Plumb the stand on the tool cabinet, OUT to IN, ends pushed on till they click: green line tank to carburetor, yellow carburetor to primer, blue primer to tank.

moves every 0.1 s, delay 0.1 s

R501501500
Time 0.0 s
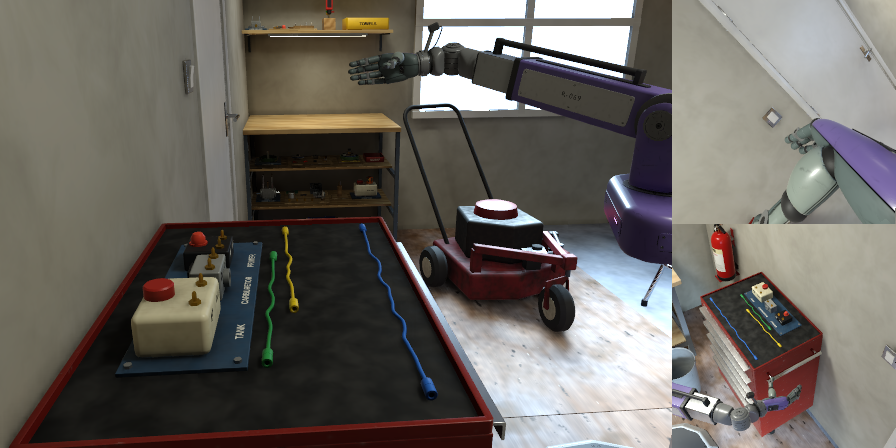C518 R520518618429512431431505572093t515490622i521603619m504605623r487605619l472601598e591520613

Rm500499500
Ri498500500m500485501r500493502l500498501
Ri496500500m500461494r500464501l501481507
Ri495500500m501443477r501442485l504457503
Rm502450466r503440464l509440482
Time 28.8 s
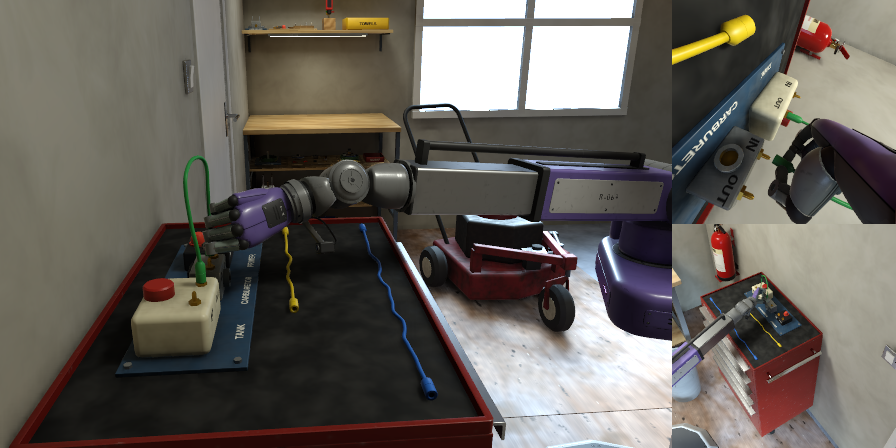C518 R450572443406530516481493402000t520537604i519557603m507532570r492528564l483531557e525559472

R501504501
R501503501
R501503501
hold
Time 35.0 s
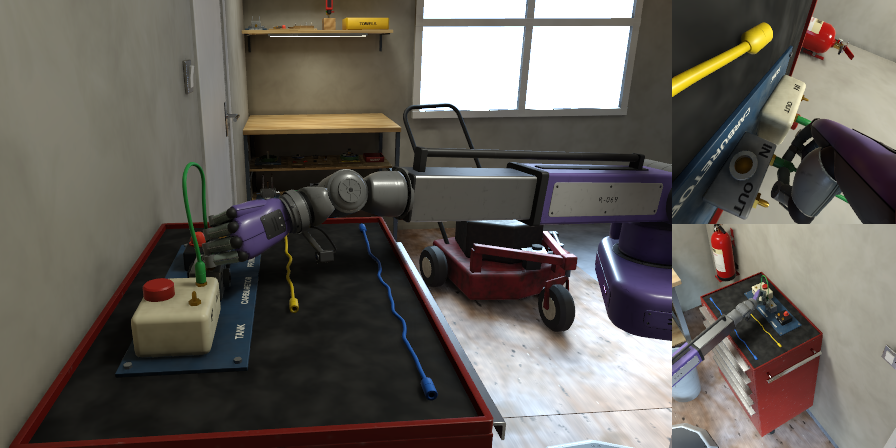C518 R450576443406531516481494402000t517537604i519557604m507532570r492528564l483531557e525562472

R501498501
hold
hold
R501500501
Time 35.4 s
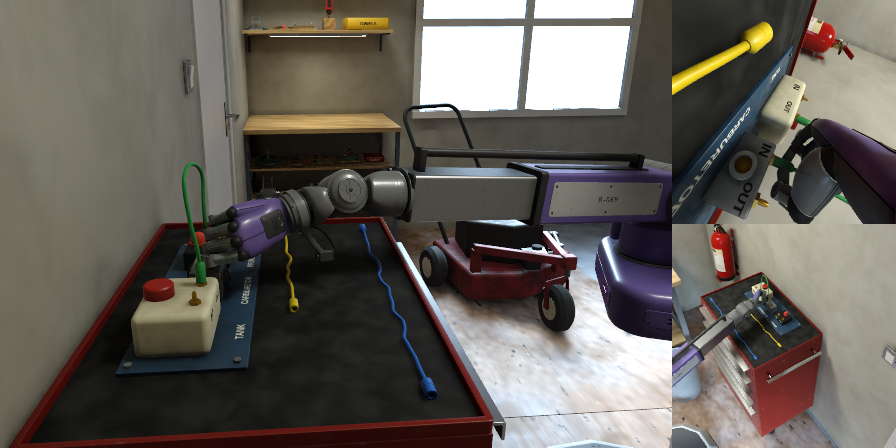C518 R450576443406531516481494402000t517537604i519557604m507532570r492528564l483531557e525562472

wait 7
Rt502514491i503487491
R501499501t501504498i501496498r500500499
R501498501t500499500i500501500r500500499
Rr499500500
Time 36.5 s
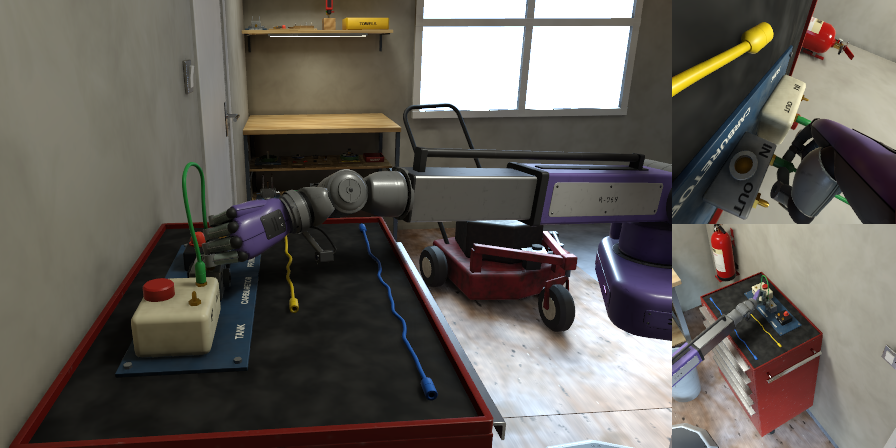C518 R450576443406531517481494402000t518537604i519558604m507532570r492528564l483531557e524562472

Rt499499499r499500500
Ri500501500r500500499
Rt499497500i500503500r501500500
Rt499493500i499507501m500501506r500500503l500500502
Rt500492500i499507501m499501510l500500508
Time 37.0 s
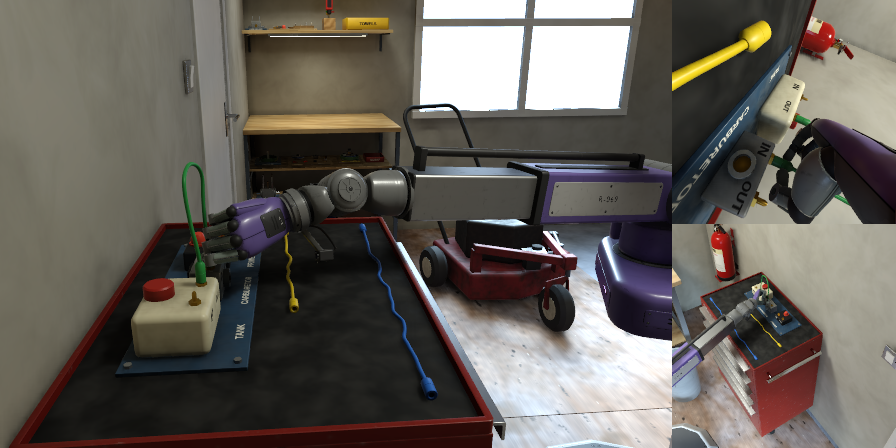C518 R449576443406531517481494402000t517534604i519561604m507532570r492528565l483531557e524562472

Rt500497500i499504501m499502511r499502508l500499508
Rm499503509r500501506l500500505
Rm500501503l500500503
R502501501m500501503r500501503l500501502
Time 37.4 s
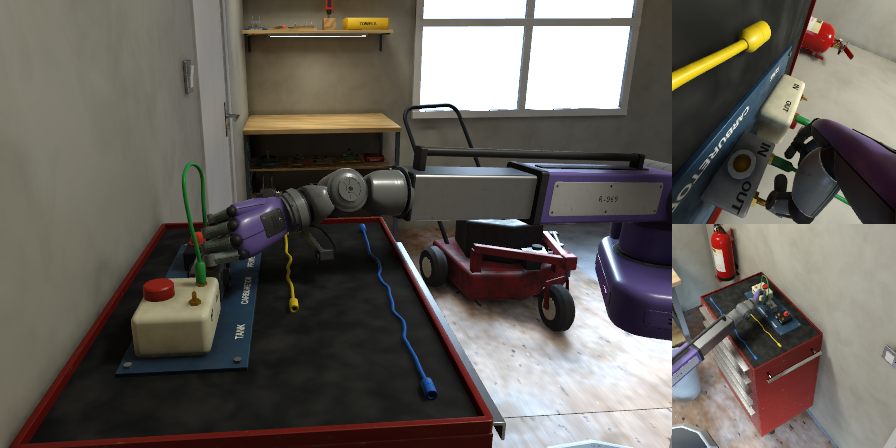C518 R450576443406531516481494402007t517528604i518567605m506534582r492530573l482530564e524562472

R504501501m500501503r499501503l500501502
R506500500r499502504l500502505
R511498499m500501502l500501505
R516497500499501500500l500501502
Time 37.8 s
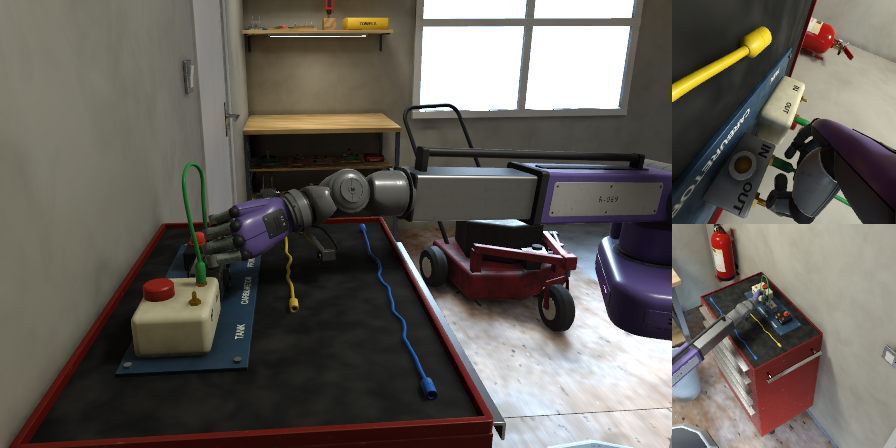C518 R451576443406531516481493402008t517529604i518567605m506535585r491531576l482532567e525562472

R520497504498503498500l500500502
R521497509497505497500
R519498516495509495500
R516499523493512493500
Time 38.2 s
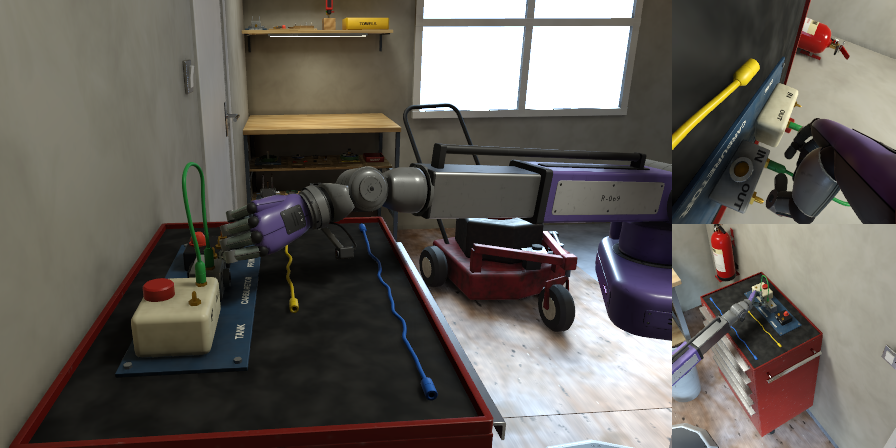C518 R458575445408534519477492403008t517529604i518567605m506536586r491532579l482532570e533560472

R514500530491515491500
R514501535490518490500
R515502540489520488500
R515502543488521487500
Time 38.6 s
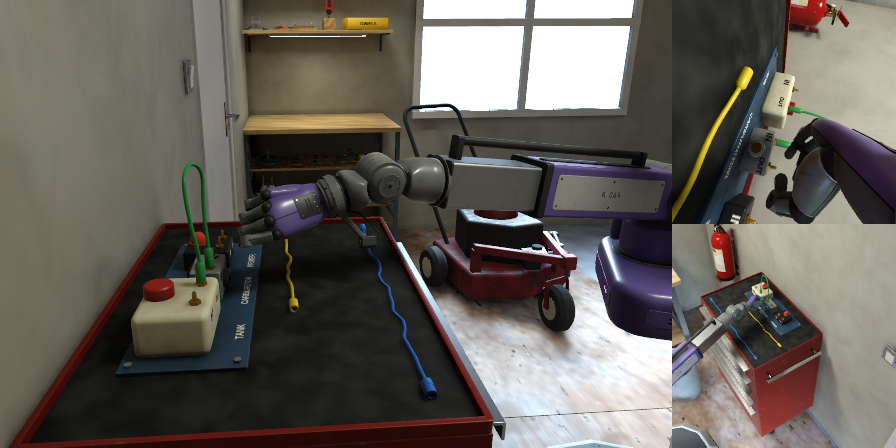C518 R464576457418548532456484412008t517529604i518567605m506536586r491532579l482532570e540557476

R515502546488522487500
R514502547487523487500
R511502548487523486500
R508503549487523486500
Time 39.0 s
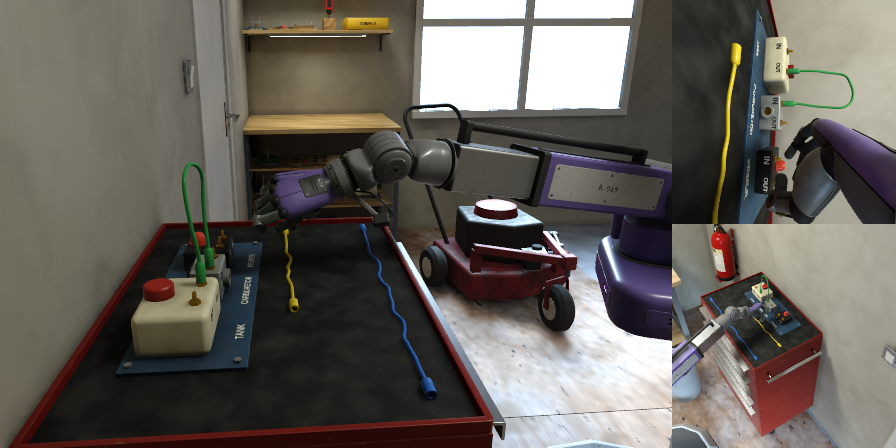C518 R471577476441568544428481433008t517529604i518567605m506536586r491532579l482532570e543551483

R506503551487523486500
R504504551488523486500
R502504549488522486500
R501505548488521487500
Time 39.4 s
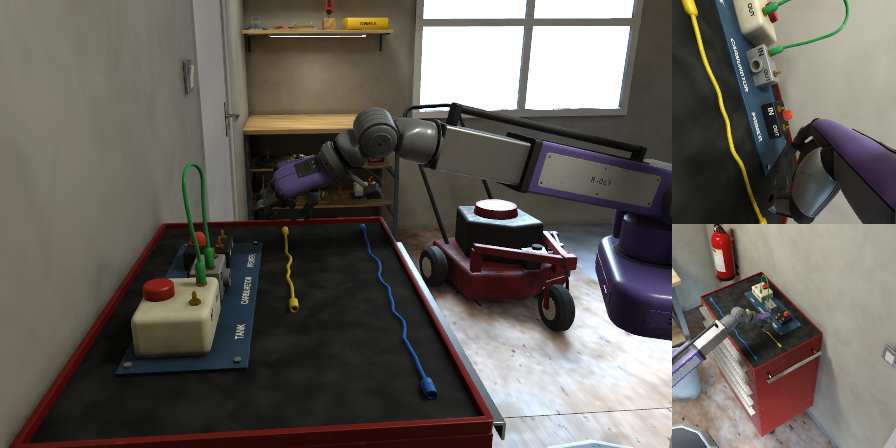C518 R475579497471585544408487463008t517529604i518567605m506536586r491532579l482532570e538545494

R500506542490518489500
R499506532492514492500
R500505521495509495500
R500504512498505497500
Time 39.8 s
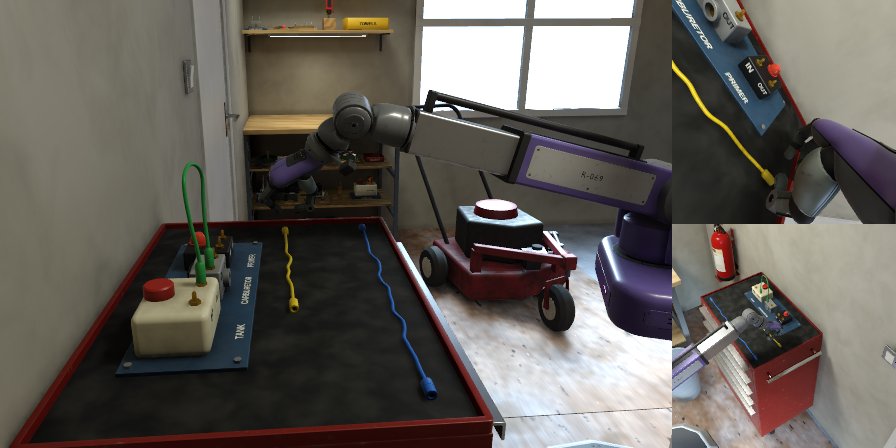C518 R476582513495594534401499490008t517529604i518567605m506536586r491532579l482532570e530541506

R501503505
hold
hold
hold
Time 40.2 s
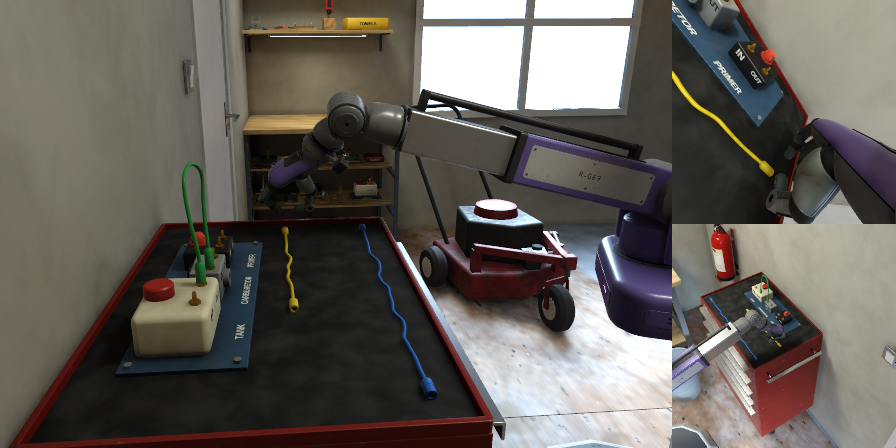C518 R476583517499594533400501494008t517529604i518567605m506536586r491532579l482532570e528541508

hold
R500505501499499500500
R498511501498499500500
R497517503498499500500
R496520504498499500500
R498519504498499500500
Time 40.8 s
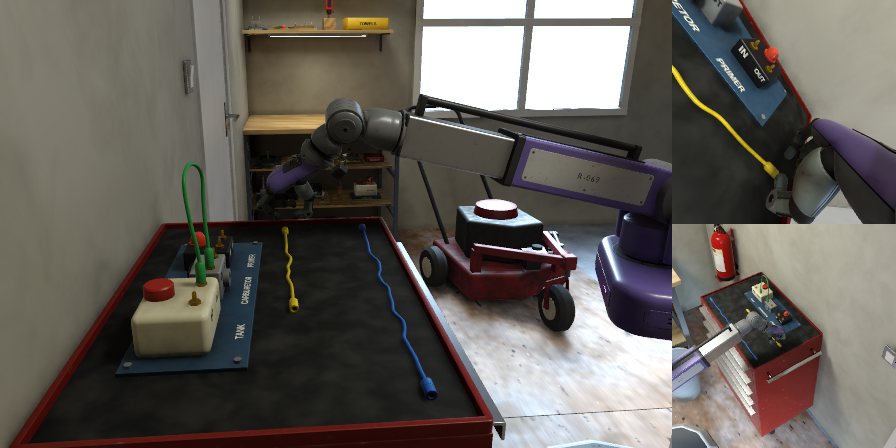C518 R475587517499595531400502493008t517529604i518567605m506536586r491532579l482532570e527544509

R499516504
R500511503
R501507503t500502500i500498500
Rt501505499i501495499
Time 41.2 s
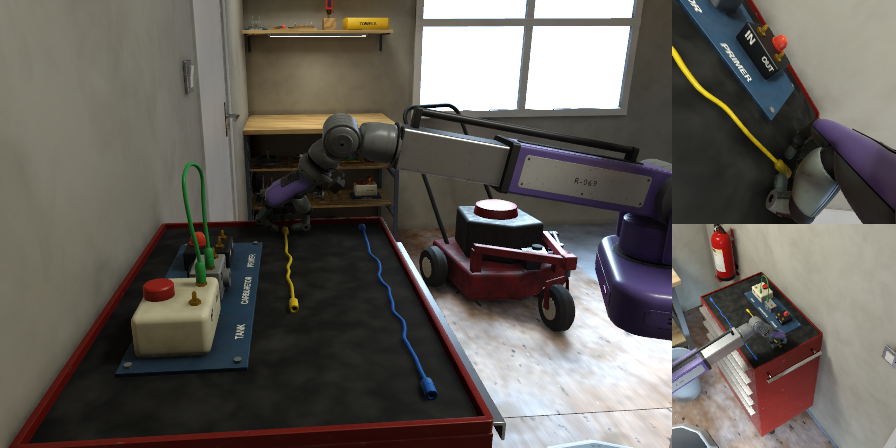C518 R473594518499596530400502492008t517529604i518567605m506536586r491532579l482532570e526550511

R501502501i501495499
R501502500t500503500i500495499
Ri500495499
Rt500501500
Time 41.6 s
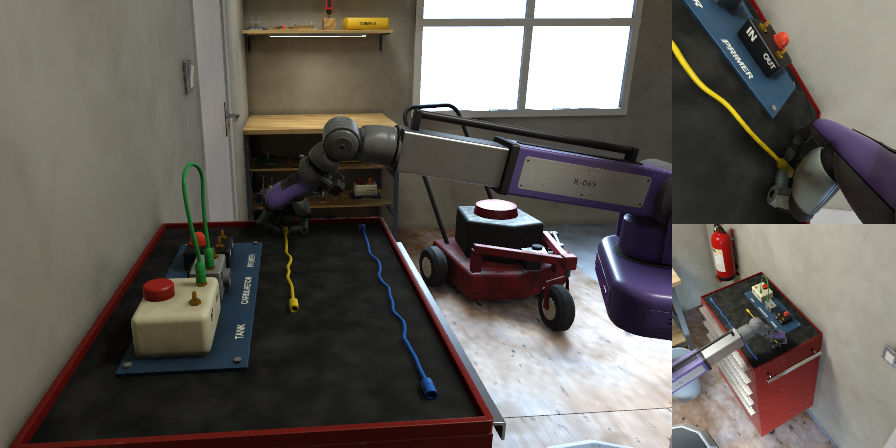C518 R473595518499596530400501492001t518533604i518562604m506536586r491532579l482532570e526551512

Rt500502500i501496499
R501501501t500503500i500501500
Rt501503498i501496498m500500499r500499498l501500499
Rt501508495i501492495m500498496r500499496l501499497
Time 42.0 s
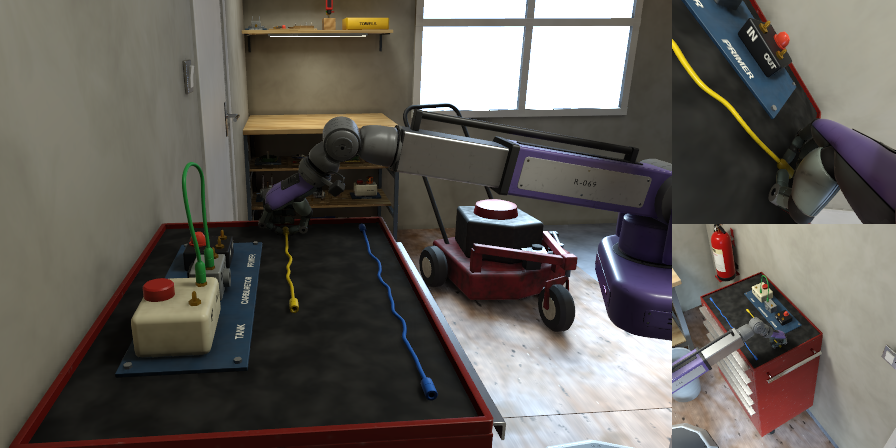C518 R473595518499596530400501492000t517535604i519559604m506536586r491532579l482532570e526551512

Rt501511493i502488493l502499496
Rm500498496r500499496l502499496
R502496500t501512494i501488493m500498496r500499496l502500496
R502491499500499502500i499488493m500499496r500499496l501499496
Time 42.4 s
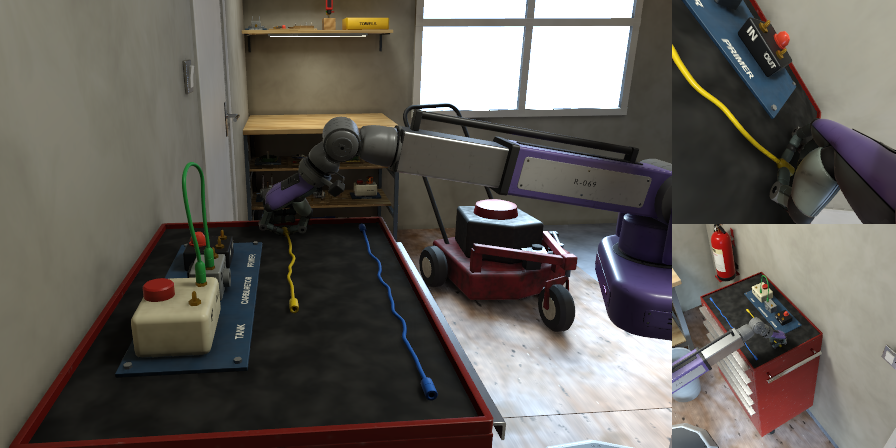C518 R473595518499596530400502492000t517536603i523557603m507534582r491531575l483531566e526551512

R502481495499499505500t502508496i498492496m500499496r500499496l501499496
R504473489498500509500m500499496r500499496l501500496
R505467482495502515500m500499496r500499496
R507467477492504519500t502509494i500491494m500499496r500499496
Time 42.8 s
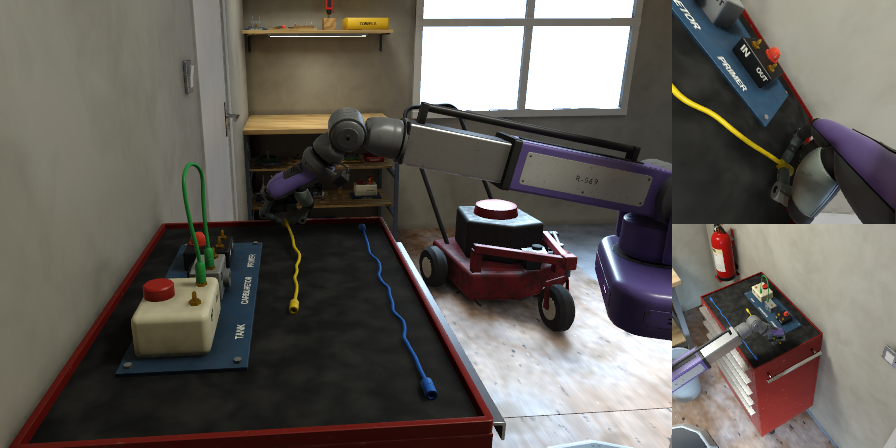C518 R474587516492596528401495491000t517537604i521557604m507532577r491529571l484530561e530546510

R507471473487505521500t502510493i500489493m500500496r500499496l500500498
R507477472483506522500t502511492i501488492r500500496
R507484473480507521500t502512492m500500497r500500496l500501499
R507488473477508520500m500501498r500500496
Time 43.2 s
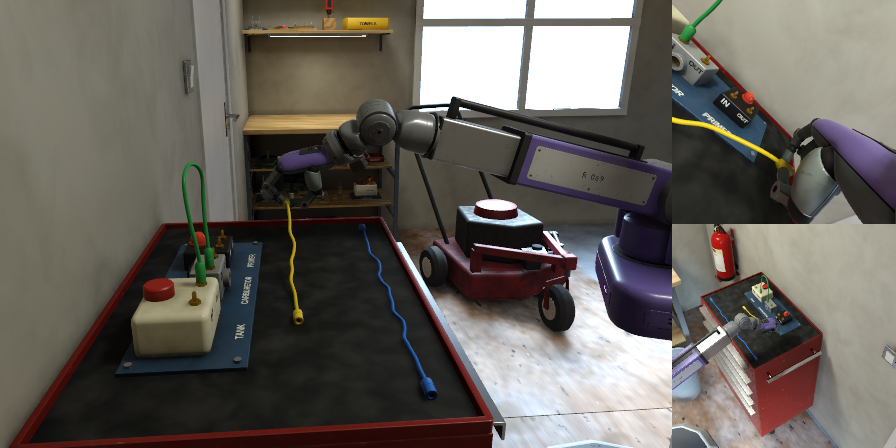C518 R475575504467593514406466502000t518537604i521557604m507532572r492528567l484530557e543544505

R506491474475508517500
R506493475474507515500
R505495477473507512500
R505497478472507509500
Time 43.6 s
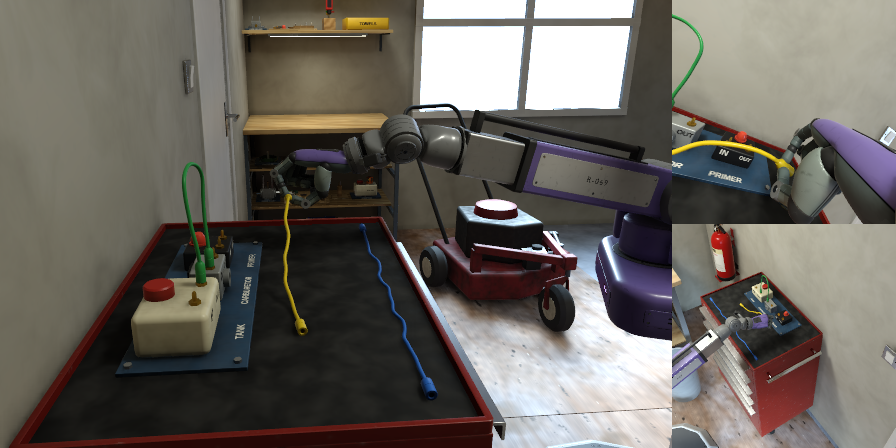C518 R477570492444582488419449527000t517537604i520557604m507533570r492528565l483531556e552550499

R503498478471508507500t503510493i501489493
R501499477471508505500t503512492i502488492
R498500476470508504500t502510493i501489493m500500499
R495501476470508503500t502512492i502489492
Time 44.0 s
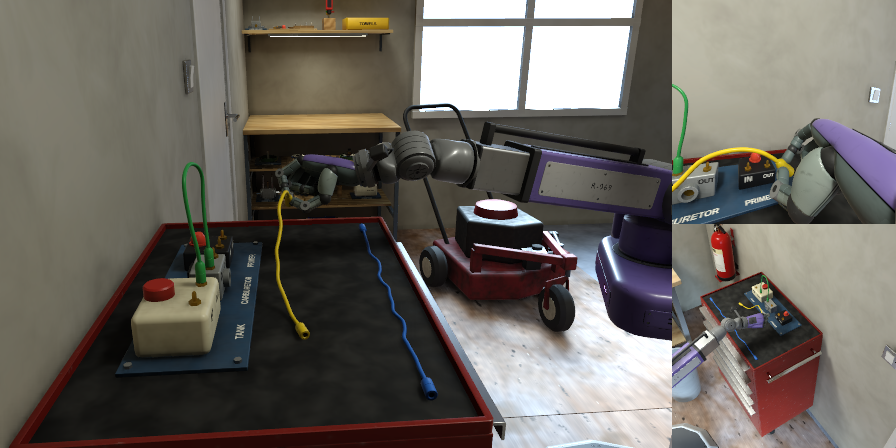C518 R477568481433565465429458556000t518537604i519557604m507533570r492528565l483531556e555555493

R490502476471509502500
R484502474471509502500t502508495i501492495
R476502473474511502500t502507496i500493496
R470503472477512502500t502508495i500492495
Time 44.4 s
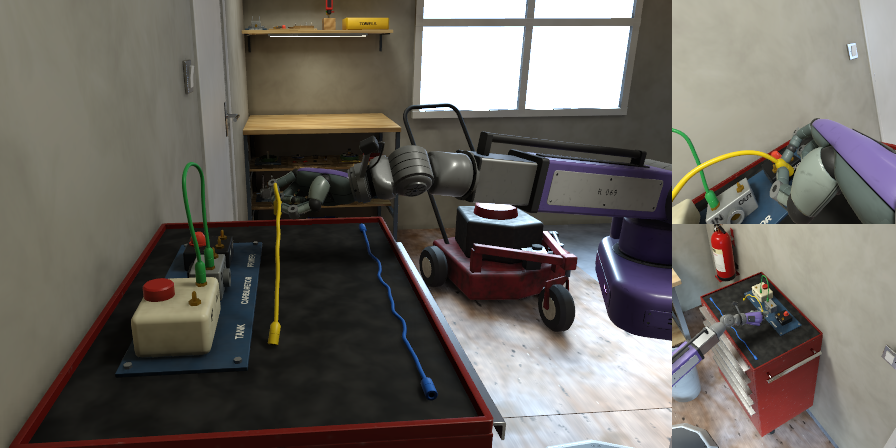C518 R472568470426544450438484577000t518537604i521557604m507533570r492528565l483531556e551558484

R466504471482512502500
R466506472487511502500
R471507478493509501500
R477507484497507500500
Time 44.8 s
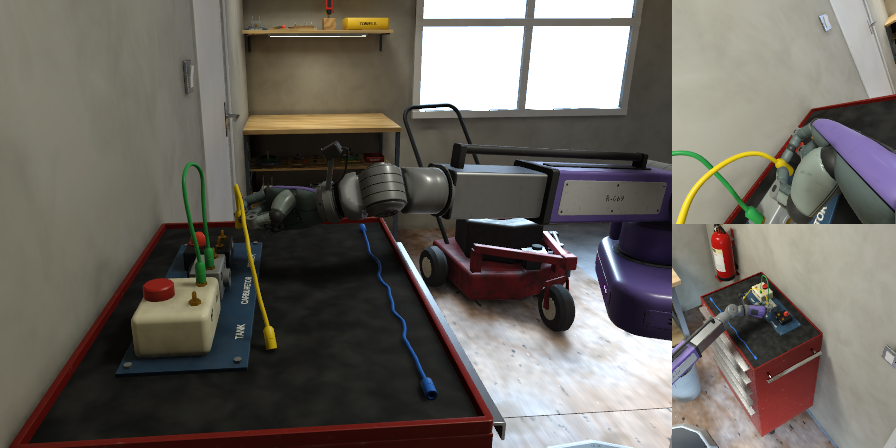C518 R458569458416529453452504588000t518537604i521557604m507533570r492528565l483531556e537561467

R486506491499504500500
R493505496499502500500
hold
hold
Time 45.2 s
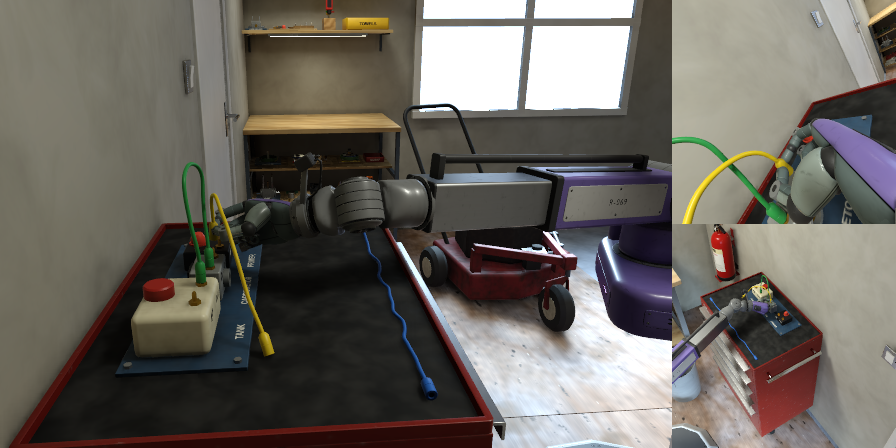C518 R451572453413528458459507591000t518537604i521557604m507533570r492528565l483531556e530563460

R501501501
hold
hold
hold
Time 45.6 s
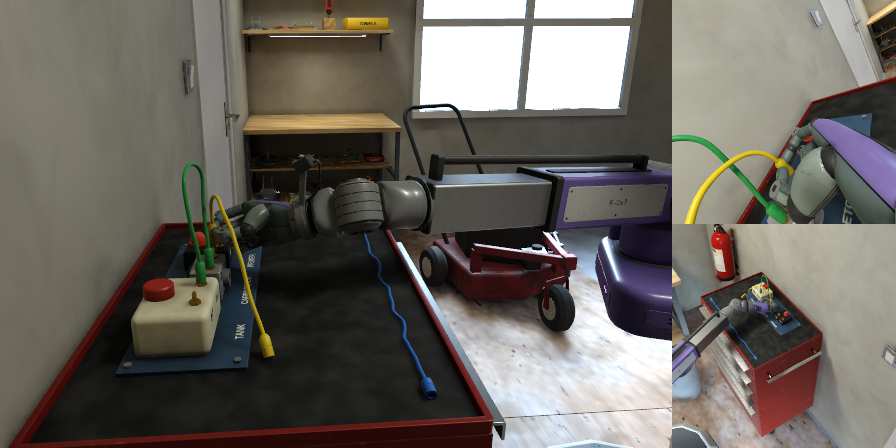C518 R451572453413528459459507591000t518537604i521557604m507533570r492528565l483531556e529563460

R501502501499501501500t502510494i500490493
R501505501497501501500t503512492i501488491
R500506501496501501500
R500505501496501501500t503513492i502488493
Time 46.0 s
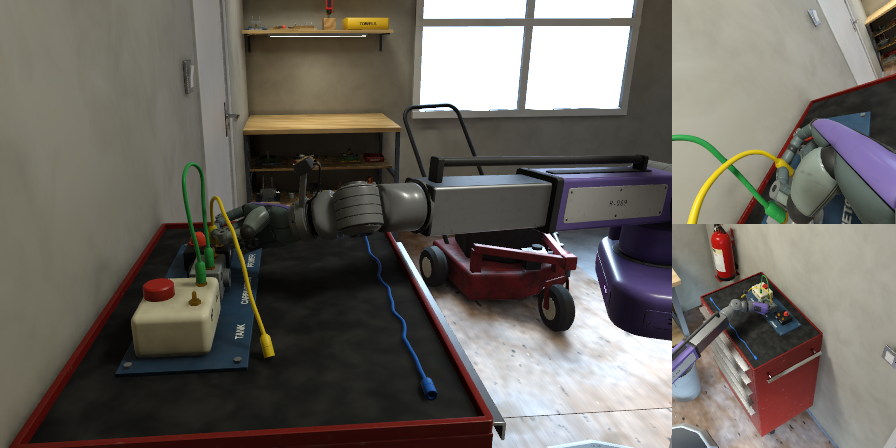C518 R451573453413526459460509591000t519537604i520557603m507533570r492528565l483531556e529564459

R501504501t501509494i501493496r500500498
R501504501t500508495i501493497
R501504501
R501503501
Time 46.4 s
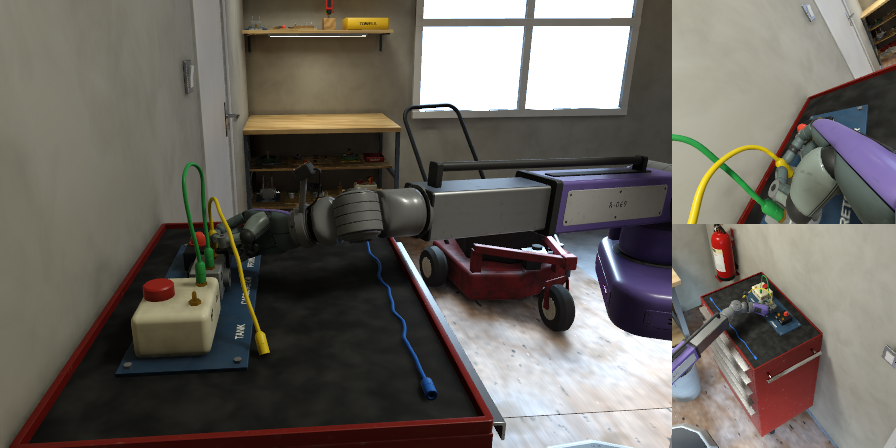C518 R450575453412524459460511591000t519537604i519557603m507533570r492528565l483531556e529566460

R501502501
Rt501510493i502491494
Rt501512492i502489493
Rt501514491i503487492
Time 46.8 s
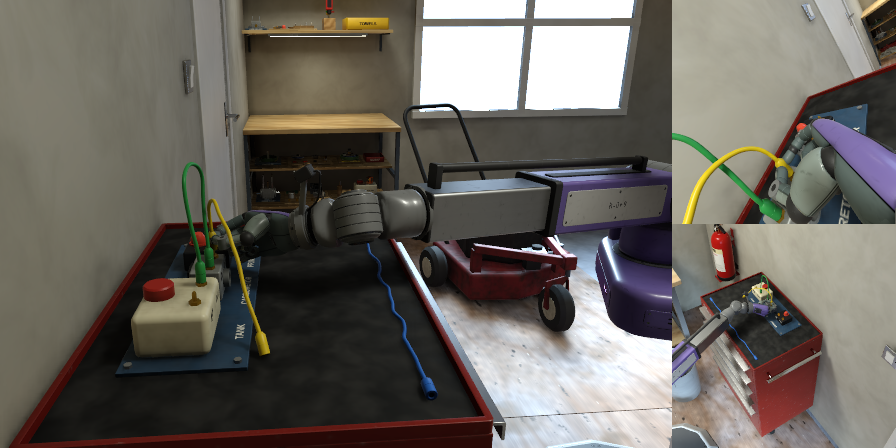C518 R450576453412524459460511591000t520537604i519557604m507533570r492528565l483531556e529566460

Rt501513491i502488492
R501501501t500510493i500491494
Rt501512492i502490493
Rt501514490i503488492
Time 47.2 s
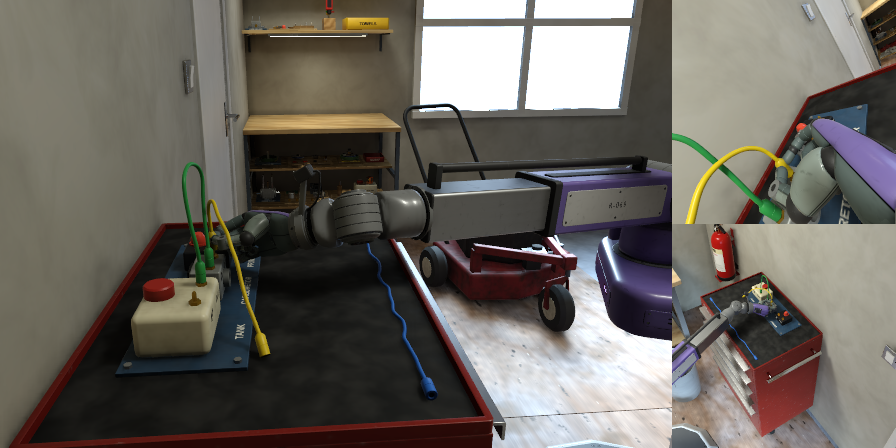C518 R450576453412524459460511591000t520537604i519557603m507533570r492528565l483531556e529566460

Rt501516489i503486491
R501503500t501517487i503485489
R501505500501500500500t501518486i504484488
R501507500
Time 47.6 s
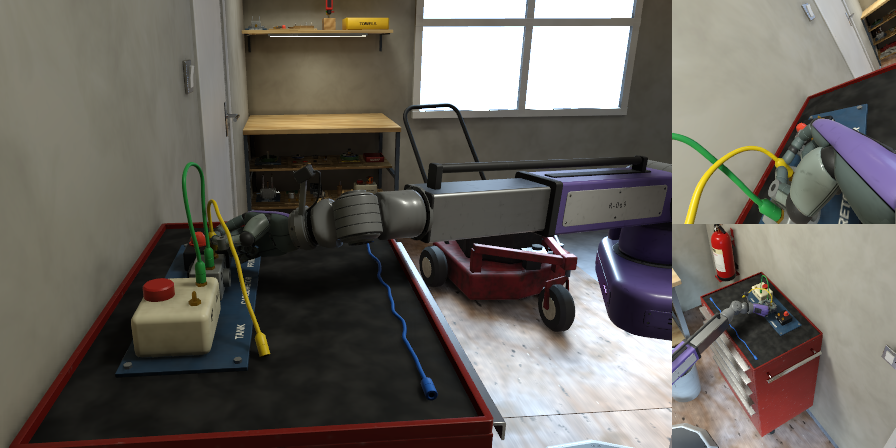C518 R450576453412524459460511591000t520537604i519557603m507533570r492528565l483531556e529567460

R501507500501500501500
R501508500501500501500
R500509500
R500509499
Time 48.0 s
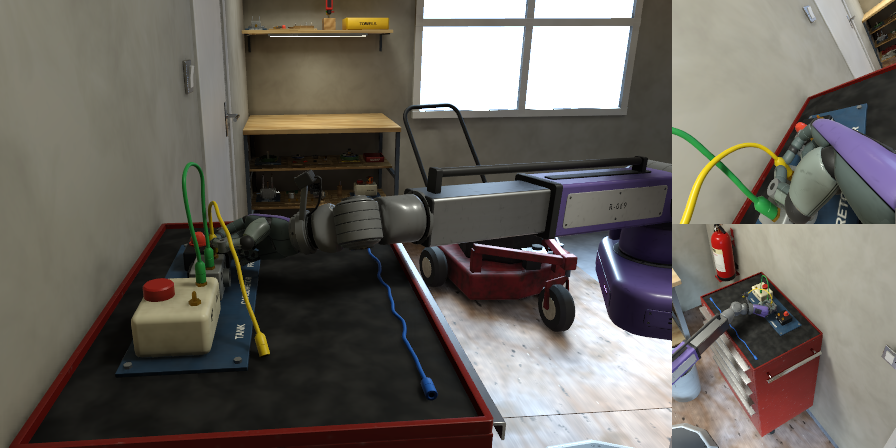C518 R450577453412524459460509591000t522537604i519556603m507533570r492528565l483531556e529569459

hold
R500506499
R501504499
R501502500
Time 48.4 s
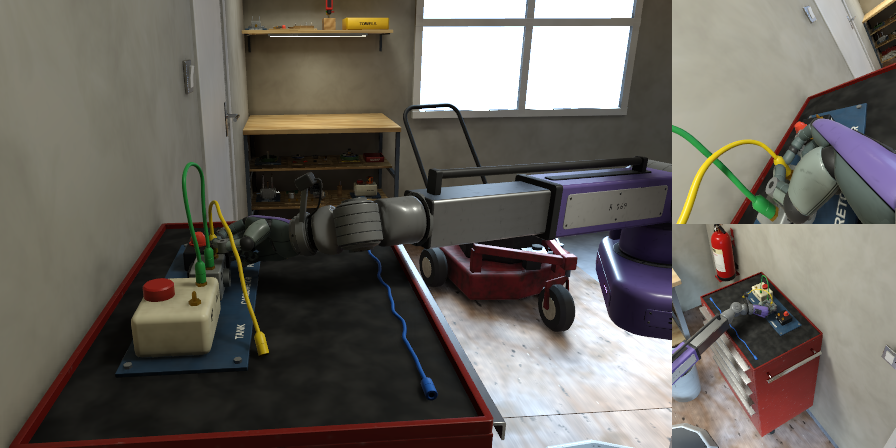C518 R450578453412524459460509591000t523537604i519556603m507533570r492528565l483531556e529569459

R501500500
hold
hold
hold
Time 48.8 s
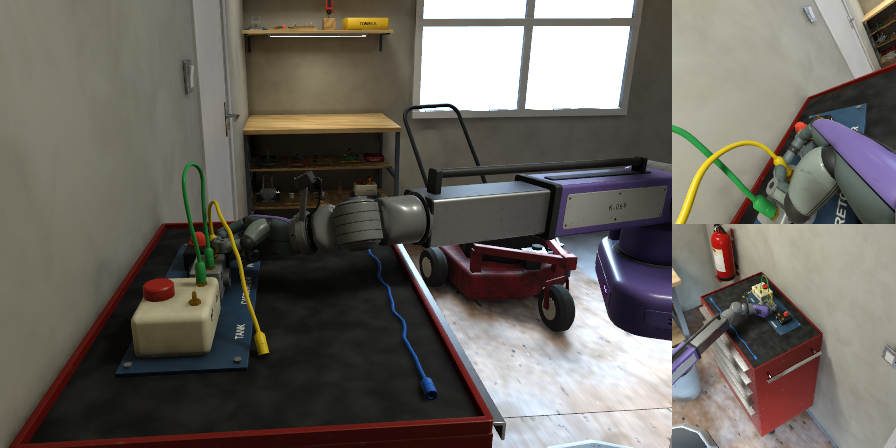C518 R450578453412524459460509591000t523537604i519556603m507533570r492528565l483531556e529569459

hold
hold
R501502499501500501500
R501504499502500501500
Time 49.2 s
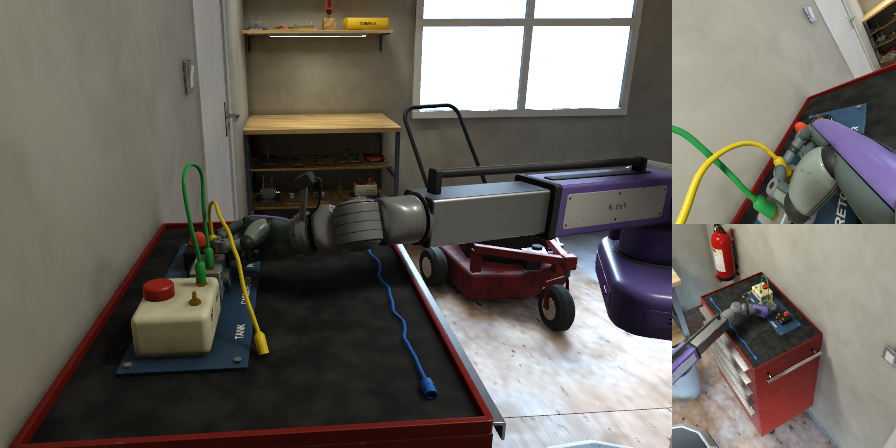C518 R450578453412524459460509591000t522537604i519556603m507533570r492528565l483531556e529569459

R500506499503500501500
R500508499503500501500
R500510499
R500511499
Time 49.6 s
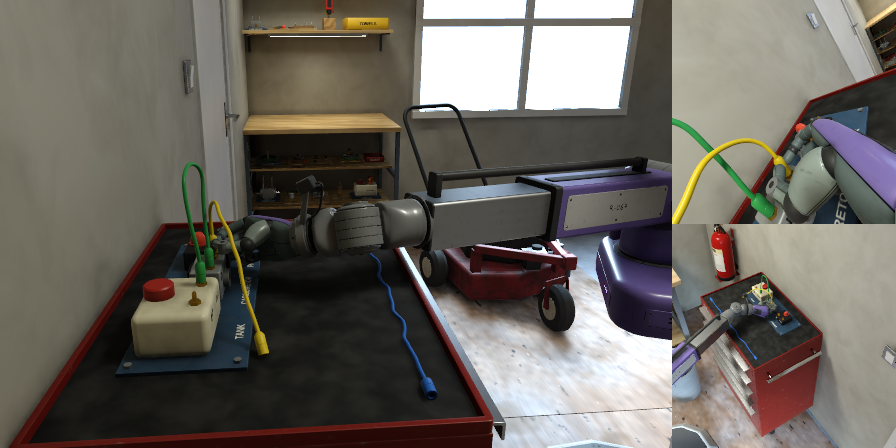C518 R450578453411525461460504592000t523537604i519556603m507533570r492528565l483531556e529570459

R499509498
R497509498
R497508499
R497508500
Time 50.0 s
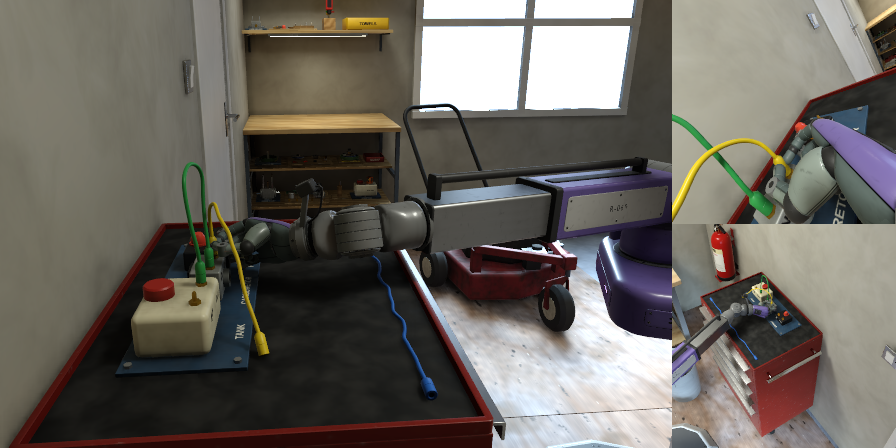C518 R450579453411525461460503592000t523537604i519556603m507533570r492528565l483531556e529571459

R498508501
R499508501
hold
R500507499
R501507498
R502508497
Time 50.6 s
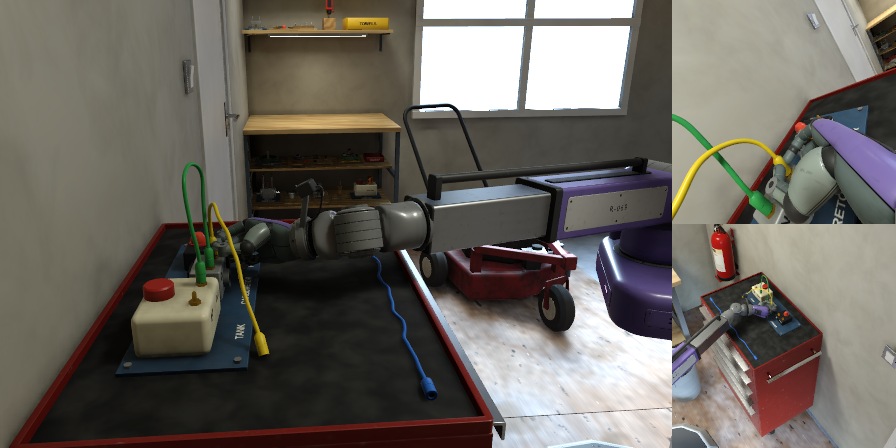C518 R450579453411525461460503592000t523537604i519556603m507533570r492528565l483531556e529571459

R502507498
R502507499
R502507501
hold
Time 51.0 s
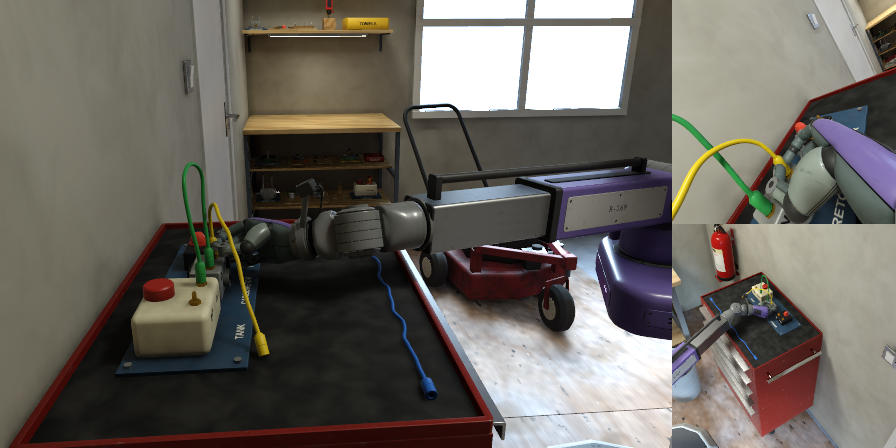C518 R450579453411525461460503592000t524537604i519556603m507533570r492528565l483531556e529571459

R501507500
R500507499
hold
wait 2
R500505499
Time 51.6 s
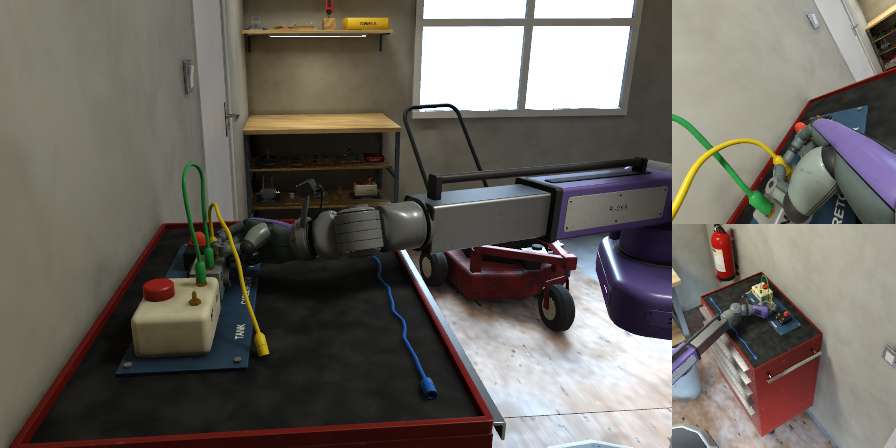C518 R450579453411525461460503592000t524537604i519556603m507533570r492528565l483531556e529571459

R500503500
R499501500
R499499500
hold
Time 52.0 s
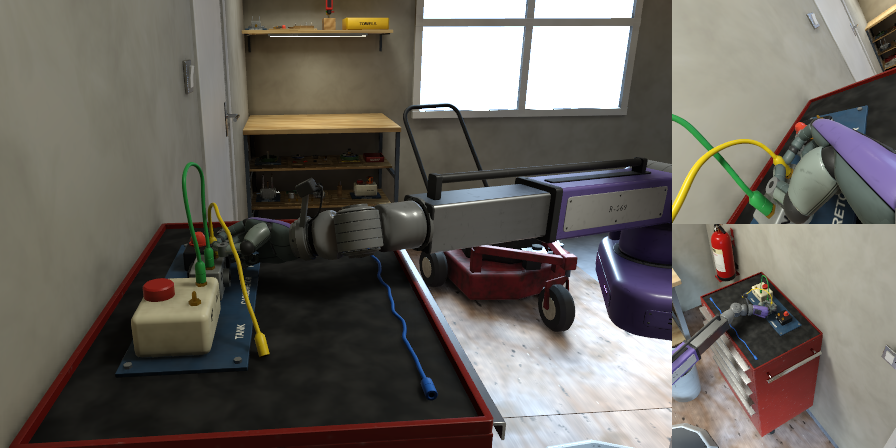C518 R450579453411525461460504592000t523537604i519556603m507533570r492528565l483531556e529571459

R500499500
hold
hold
hold
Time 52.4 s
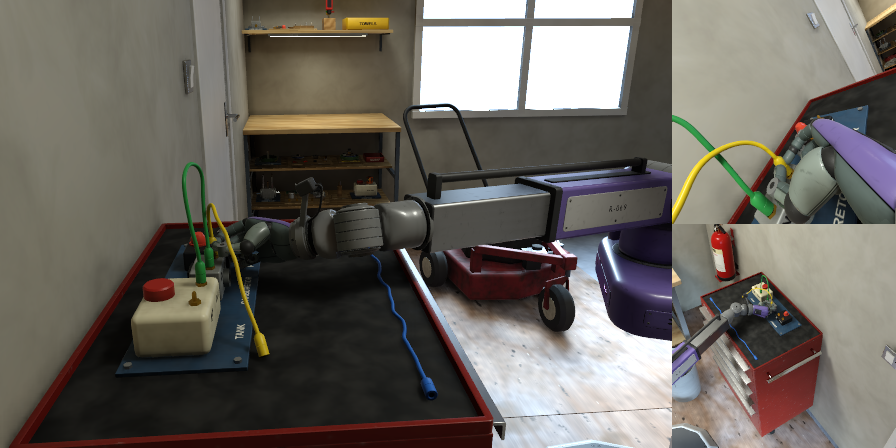C518 R450578453411525461460504592000t522537604i519556603m507533570r492528565l483531556e529570459

R500499500
R500498500
hold
hold
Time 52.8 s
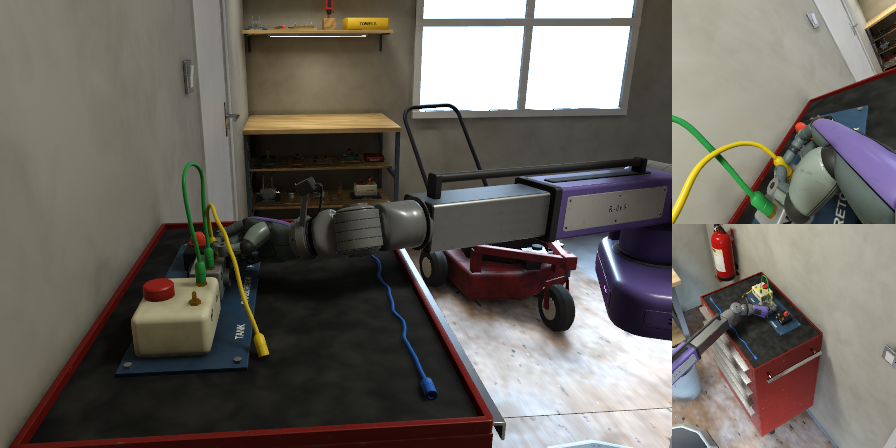C518 R450578453411525461460504592000t522537604i519556603m507533570r492528565l483531556e529570459

hold
hold
hold
R501498501
